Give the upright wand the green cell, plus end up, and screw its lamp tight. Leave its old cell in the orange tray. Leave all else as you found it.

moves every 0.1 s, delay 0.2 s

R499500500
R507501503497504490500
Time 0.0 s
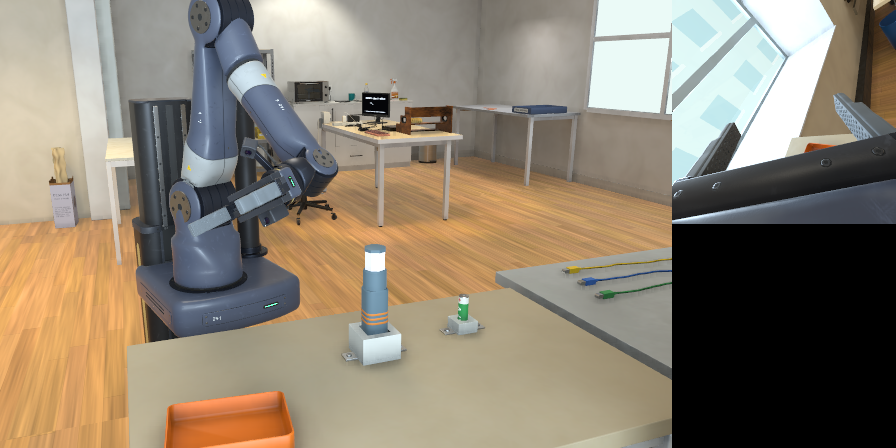C515 R456555455443516419430543557110e448481535

R519502509491511475500
R527504513487517464500
R529505514485521458500
R528505513483525456500
R526505512483527457500
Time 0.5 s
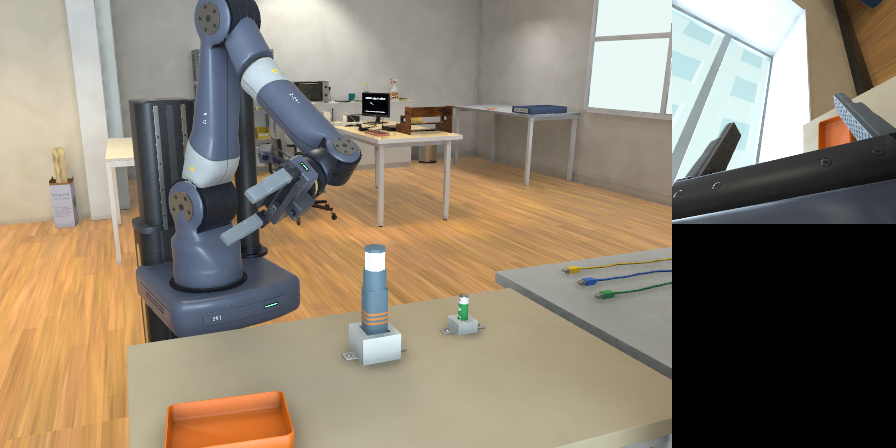C515 R465557459437529428466574559110e451481535

R525505512483528459500
R525505512483530460500
R525505512484533460500
R525505511485534462500
R524505511486536464500
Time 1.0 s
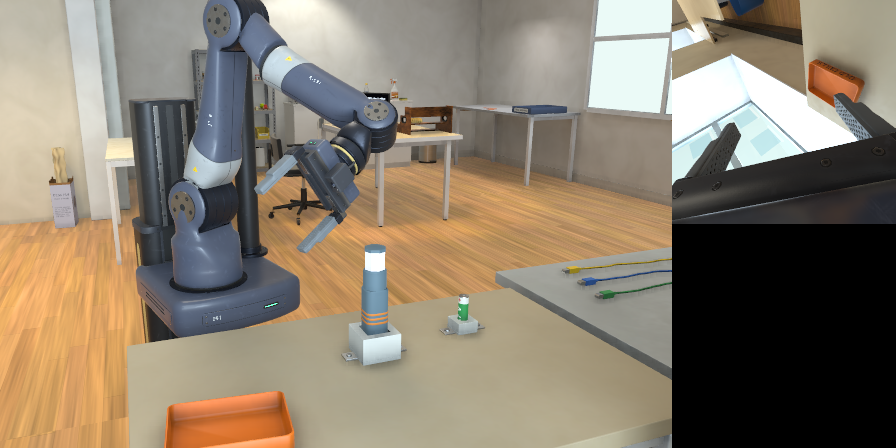C515 R480560466438559448556580523110e455483534

R525505512488538465500
R527505512490541466500
R528505512492542468500
R529504513494543470500
R530504513496544472500
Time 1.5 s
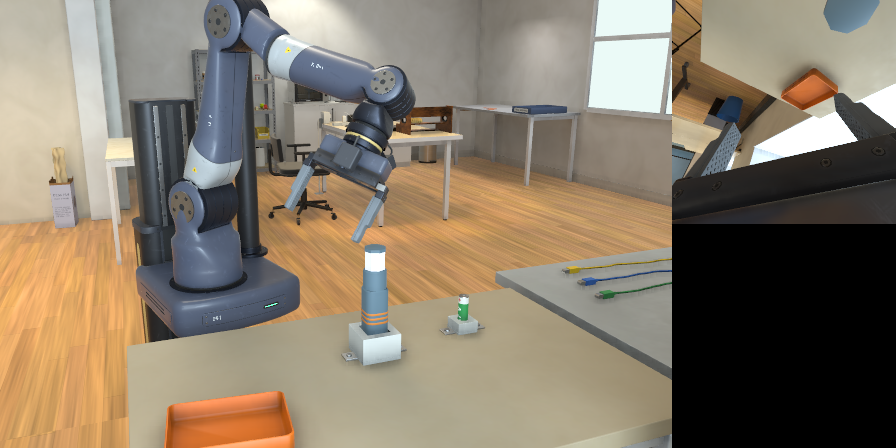C515 R495562472456585471583527452110e455483533

R532505514499545473500
R536505515502547474500
R534506514505542478500
R530507511506533483500
R519506508504521489500
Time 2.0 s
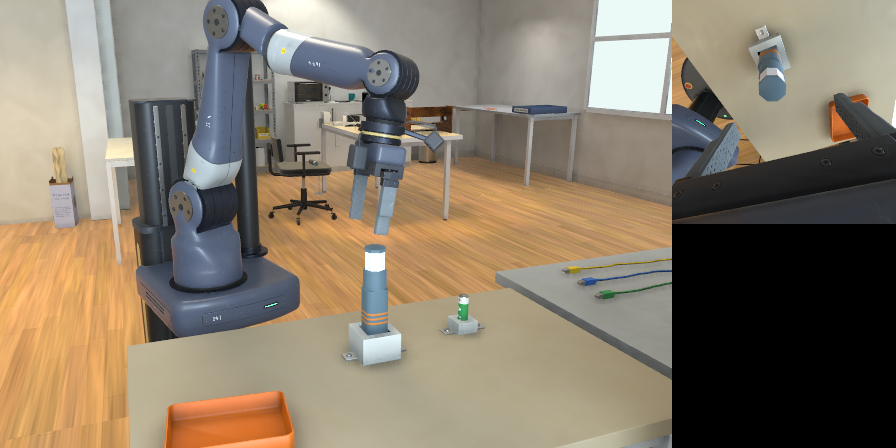C515 R514565479488599493521496402110e455483531

R507503504502509496500
hold
hold
hold
hold
hold
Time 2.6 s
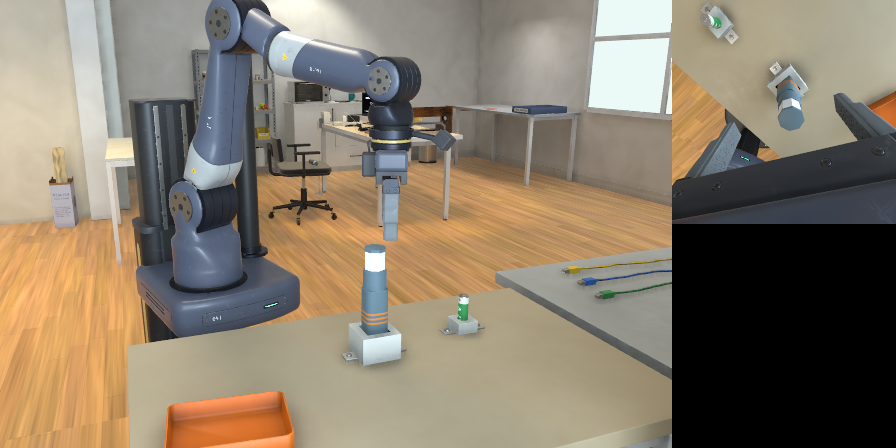C515 R521567482500600500494500400110e456484530

R498499500
hold
R498499500
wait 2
R489510500500500499460
R481520499500500499460
R484525499500500500460
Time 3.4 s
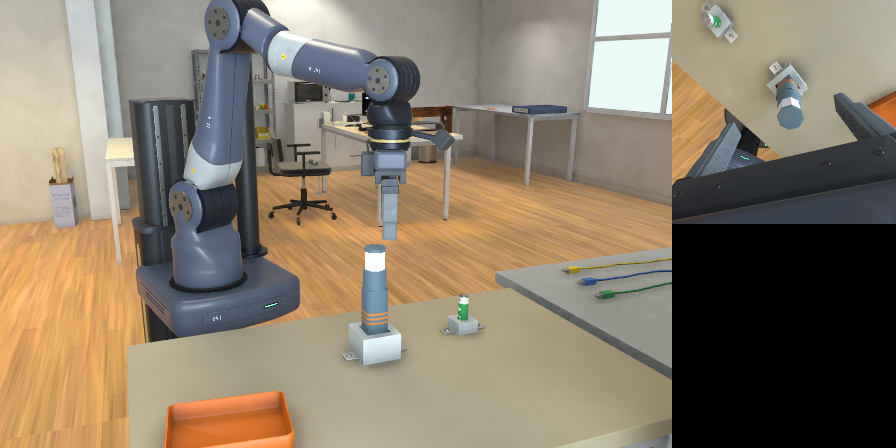C515 R521567482500600500494500400110e456484530

R493525499500500500460
R498522500500500500464
R499517500
R499509500
hold
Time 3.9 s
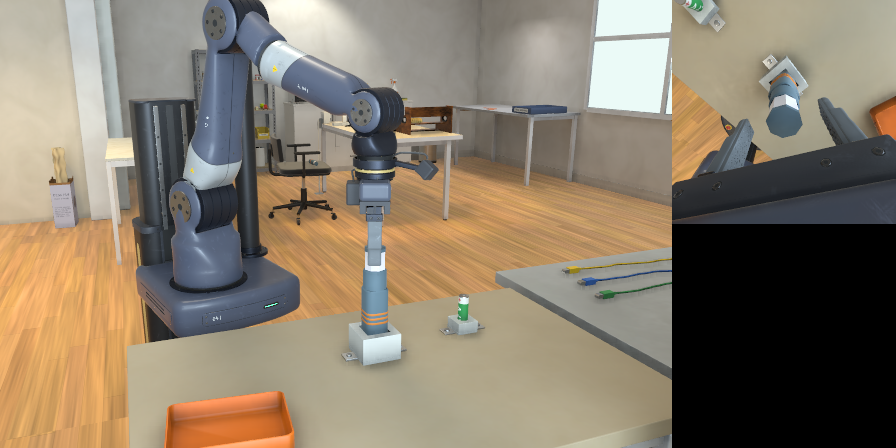C515 R515579482500600500494500400072e455484529

hold
hold
R500499500500500500460
R500499500500500500460
R499499500500500500460
R499499500500500500460
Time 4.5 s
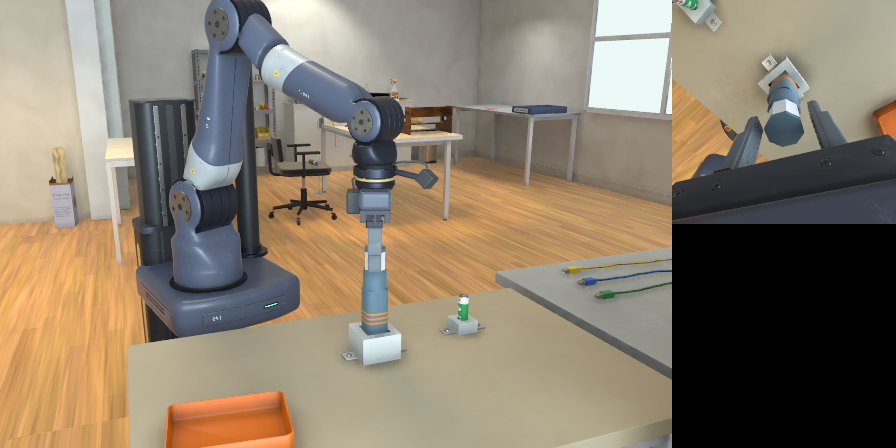C515 R515582482500600500494500400051e456484528

R499500500500500500490
R499500500500500500490
R499499500500488500490
R499499501500467500500
R499499501500453500500
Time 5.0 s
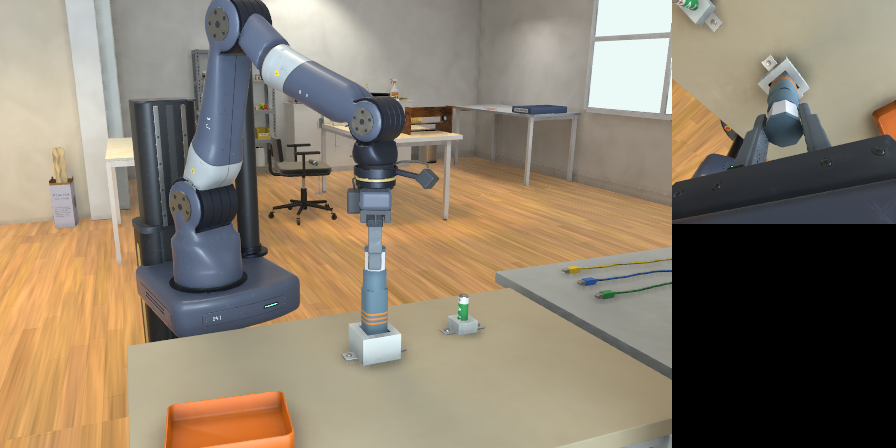C515 R515582482500600500494500400036e456484528

R499499501500449500500
R499499500500448500500
R499499501500448500500
R499499501500448500500
R499499501500449501500
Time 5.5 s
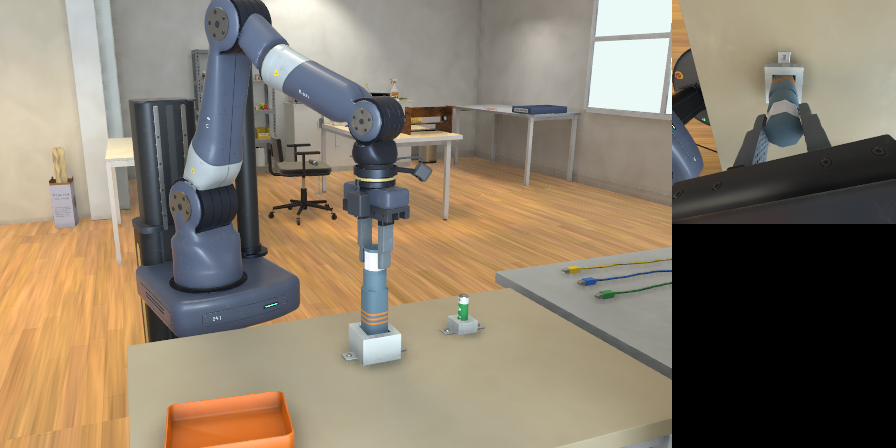C515 R515582482500600500568500426036e456484529

R499499500501449501500
R498499500501448501500
R498499501500449501500
R498499501500448501500
R498499501500449501500
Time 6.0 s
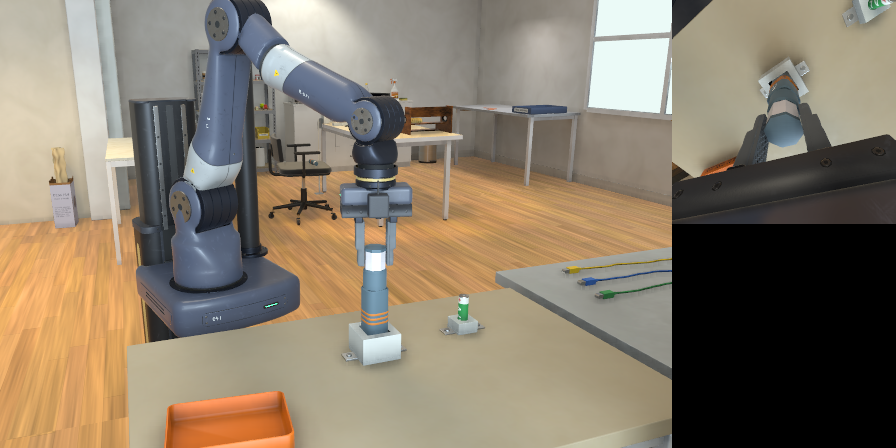C515 R515581482500600500599500514036e456484528

R498499500500448501500
R499499500500449501500
R499499500500449501500
R499499500500448501500
R498499500500448501500
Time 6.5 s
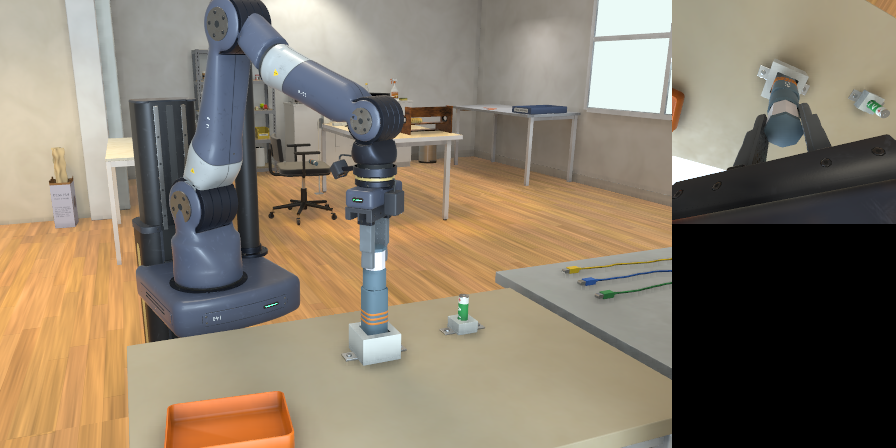C515 R515581482500600500544500590036e456484529

R498499500500449501500
R499499500500448501500
R499499500500448500500
R499499501500449500500
R499499501500448500500
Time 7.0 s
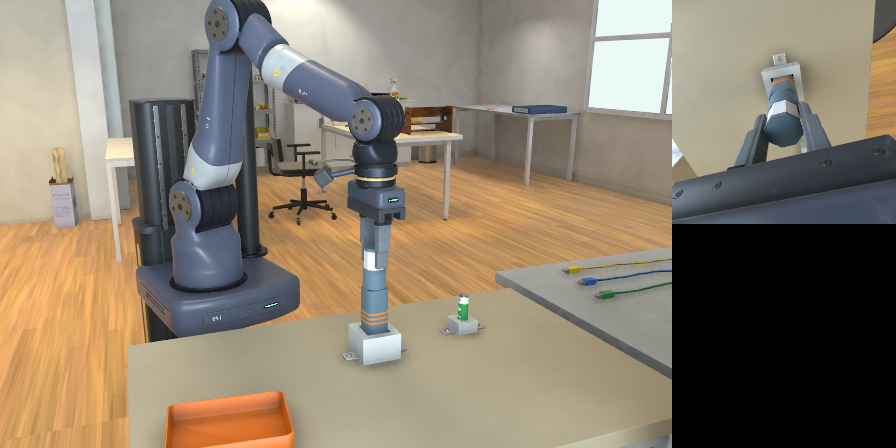C515 R515581482500600500450500586036e456484528

R499499501500448501500
R499499500500449501500
R498499500501449501500
R498499500501448501500
R498499501500448501500
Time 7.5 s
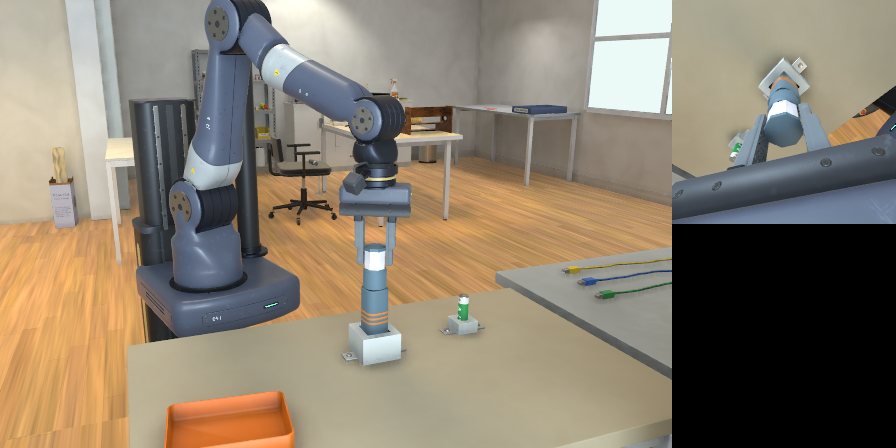C515 R515581482500600499400500507036e456484529

R498499501500460501500
R498499500500481501500
hold
R499500500
hold
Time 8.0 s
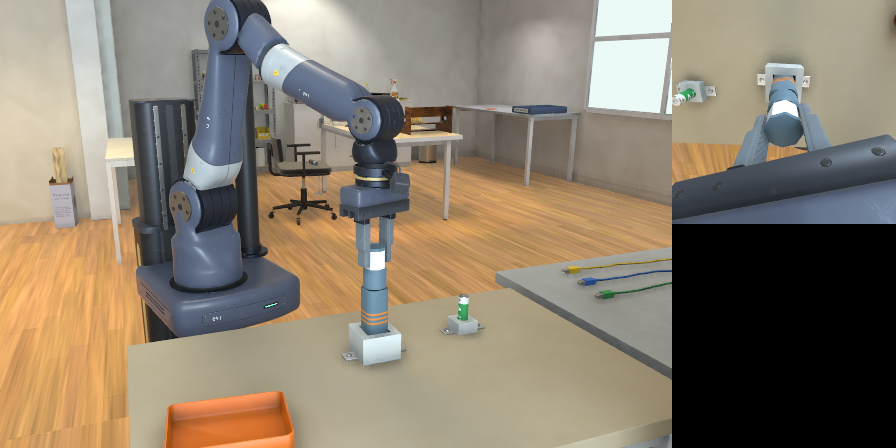C515 R515581482500600500422500437036e456484529

R499500500500500500511
hold
hold
R499499500
R499499500500512500500
R499499500500533500500
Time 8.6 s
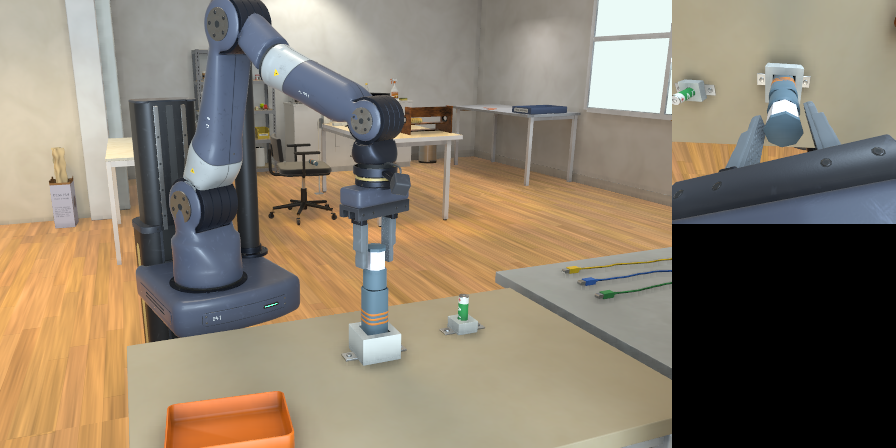C515 R515581482500600500423500437047e456484528

R499499500499547500500
R499500500499550500500
R499500500500551499500
R499499500500552499500
R499499500500551500500
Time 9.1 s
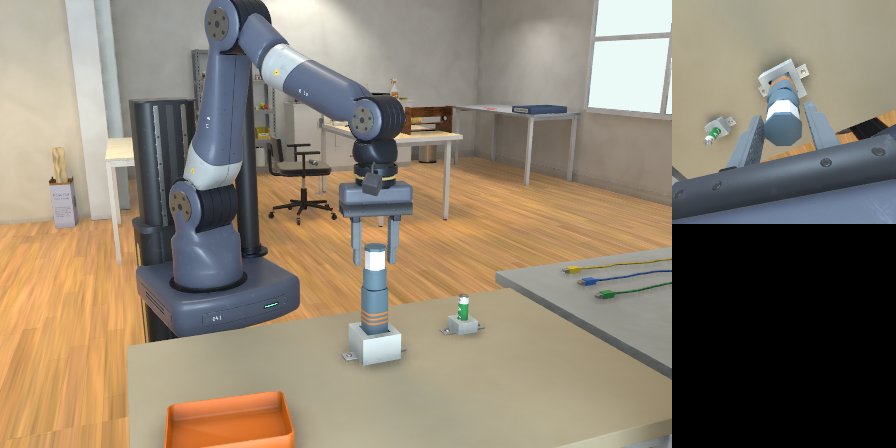C515 R515581482500600500400500493047e456484529

R499499501500552500500
R499500500500552500500
R499500500500552499500
R499500500500551499500
R499499500500552500500
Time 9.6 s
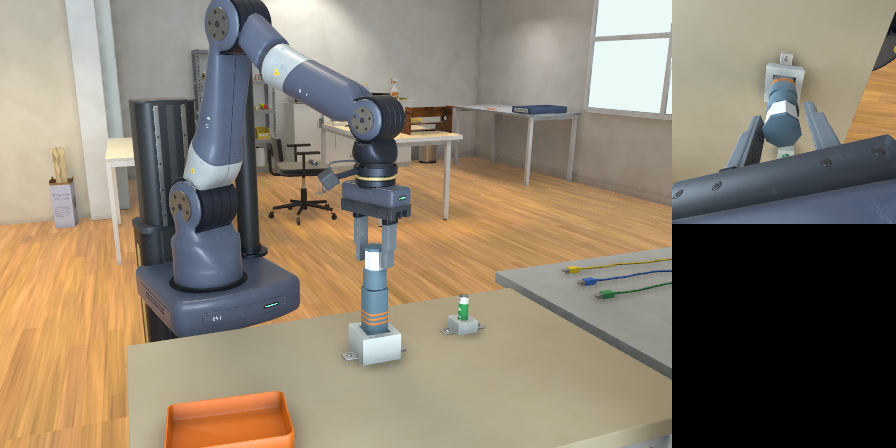C515 R515581482500600500439500579047e456484528

R499499500500552500500
R499499500500552500500
R499499501500552499500
R500500500500551499500
R499500500500552500500
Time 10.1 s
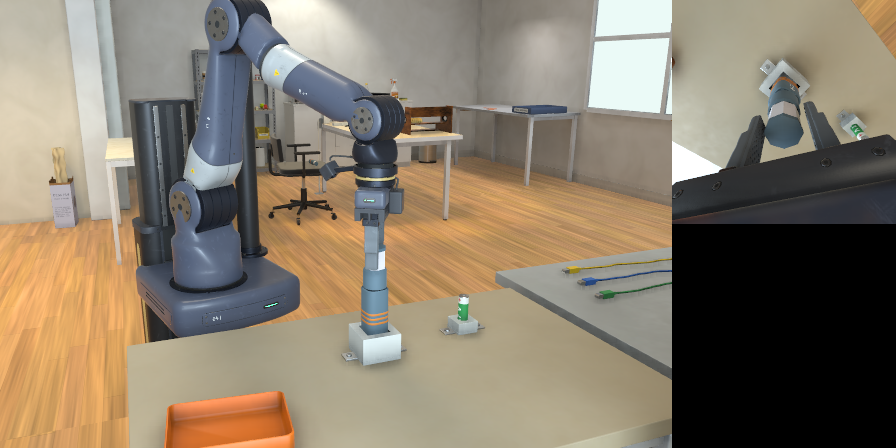C515 R515581482500600500532500595047e456484528

R499500500500553500500
R499499500500551500500
R499499500500552499500
R499500500499551499500
R499500500500552500500
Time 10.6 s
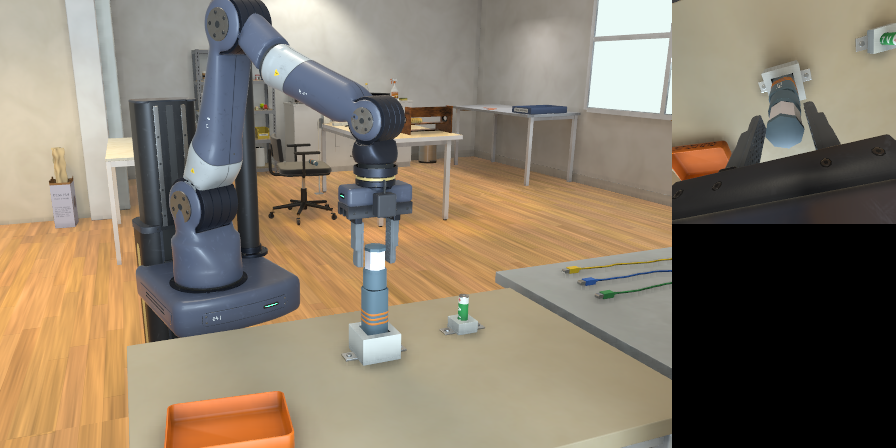C515 R515581482500600501597500526047e456484528

R499499500500552500500
R499499500500552500500
R499499501500551499500
R499500500499552499500
R499500500499552500500
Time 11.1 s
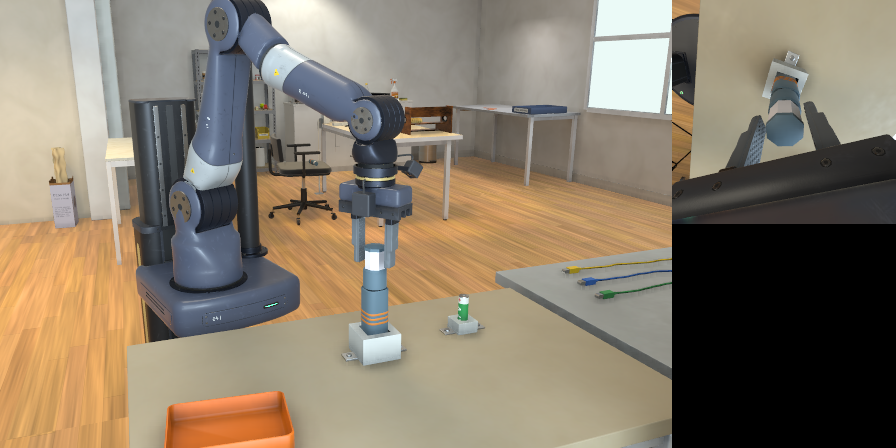C515 R515581482500600500576500435047e456484528

R500499500500552500500
R499499500500540499500
R499499500500520499500
hold
hold
